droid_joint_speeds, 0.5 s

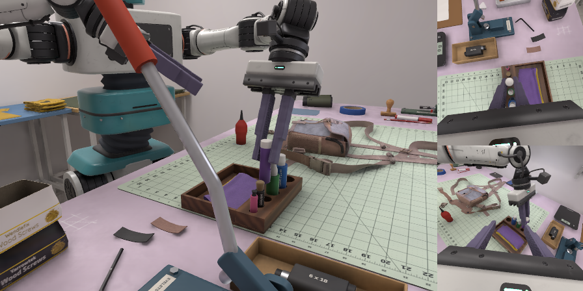R joints 94 65 -80 127 -94 47 18, 486 -98 229, 52 63 -58, 77 -64 0, 80. L joints 94 0 -89 39 -74 75 -37, 629 -55 112, 10 -39 -91, -97 -25 1, 19. Torso joints 382. Base. Camera 948 -475 291, -69 66 -30, 69 72 0

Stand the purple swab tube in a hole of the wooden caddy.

[0.00, 0.00, 0.00, 0.00, 0.00, 0.00, 0.00, 0.37, -0.06, -0.02, -0.01, -0.03, -0.01, -0.04, -0.03, 1.00, 0.000, 0.000, 0.000, 0.000]
